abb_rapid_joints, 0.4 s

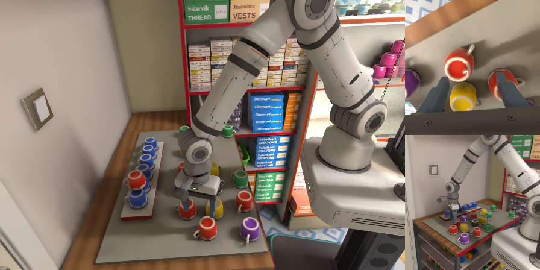R joints -31 36 110 0 34 -53, 491 258 902, 0 0 -100, 99 -10 0, 68. Torso joints 539. Base. Camera 366 706 1441, 20 -83 -53, -98 -21 -4
MoveAbsJ [-31.0,35.9,110.2,-0.3,33.9,-52.8], vmax, fine, tool0;
g_MoveTo 67.7;
Set_torso [538.8];
Set_base [0.0,0.0,0.0];

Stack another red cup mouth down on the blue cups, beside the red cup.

MoveAbsJ [-33.2,36.3,113.3,-0.4,30.5,-53.2], vmax, fine, tool0;
Set_base [0.1,0.0,0.0];
